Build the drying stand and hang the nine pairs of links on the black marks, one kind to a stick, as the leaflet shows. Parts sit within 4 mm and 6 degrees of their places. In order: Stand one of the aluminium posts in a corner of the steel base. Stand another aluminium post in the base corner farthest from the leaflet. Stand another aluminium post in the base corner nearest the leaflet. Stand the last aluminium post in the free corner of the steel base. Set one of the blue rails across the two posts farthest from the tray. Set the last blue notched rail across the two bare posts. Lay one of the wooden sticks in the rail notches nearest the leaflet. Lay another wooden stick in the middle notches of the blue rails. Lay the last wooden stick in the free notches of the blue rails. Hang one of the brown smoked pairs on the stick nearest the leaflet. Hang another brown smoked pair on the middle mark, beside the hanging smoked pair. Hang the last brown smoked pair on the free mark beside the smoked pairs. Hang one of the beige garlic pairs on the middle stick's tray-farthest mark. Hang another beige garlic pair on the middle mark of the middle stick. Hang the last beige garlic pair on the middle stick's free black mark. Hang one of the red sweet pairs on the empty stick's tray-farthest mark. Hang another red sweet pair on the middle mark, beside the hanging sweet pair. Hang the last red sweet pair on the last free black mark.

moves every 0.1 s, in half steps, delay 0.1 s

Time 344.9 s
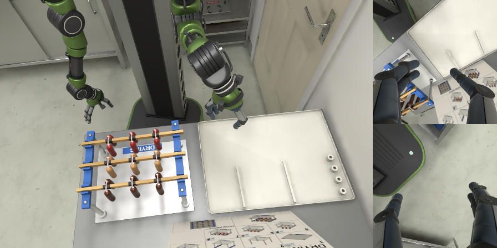C560 R366808451488599488431483430126t500425646i512574647m488574647e380668464 L517690364500600499581500442060t500539646i512462647m488462647e489668452

done
